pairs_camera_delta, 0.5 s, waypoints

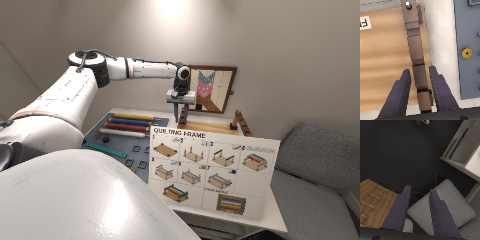R 437 256 51, 0 76 65, -21 -63 75, 34. L 6 1 651, 0 76 64, -99 -10 12, 34. Base. Head 40 40. Camera 553, 0 -77 -64

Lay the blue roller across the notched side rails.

L: position x=-15 y=-25 z=-15 rotation rx=+0.0 ry=-3.3 rz=-2.7
